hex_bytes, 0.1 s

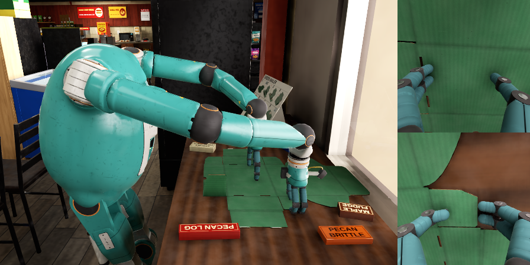R 287 525 844, 1 100 9, -4 9 -100, 46, tips 0 -32 130, 12 30 131, -12 31 130. L 205 508 1070, 1 100 -1, -3 -1 -100, 103, tips 0 57 146, 12 -62 146, -12 -64 146. Base. Camera 527, 0 32 95, 100 1 0

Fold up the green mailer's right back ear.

8007D9804800800800A26800800800800800800800800800800800800800800800232800800800800800800800800800800800800
